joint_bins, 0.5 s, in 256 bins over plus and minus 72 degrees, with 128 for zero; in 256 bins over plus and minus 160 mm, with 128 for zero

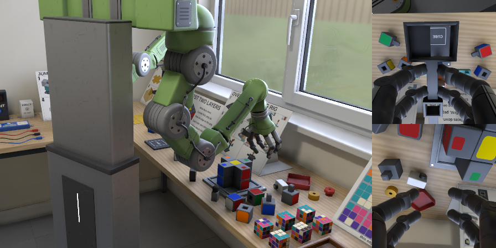R joints 15 -28 56 101 126 140 36, 448 -294 167, 33 -9 -94, 25 97 0, 40, tips 18 -28 147, 18 28 147, -18 28 147, -18 -28 146. L joints 9 31 70 13 116 152 -10, 609 284 276, -2 -1 -100, 45 89 -1, 9, tips 19 10 146, 18 -15 146, -18 -14 146, -18 11 145. Torso joints 673. Base. Camera -777 -801 680, 78 55 -31, 59 -81 3

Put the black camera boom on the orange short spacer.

128 128 128 128 128 128 128 82 128 128 128 128 128 128 128 128 128 128 128 128 130 130 122 131 131 125 129 0 128 128 128 128 128 128 128 128 128 128 128 128 128 128 128 128
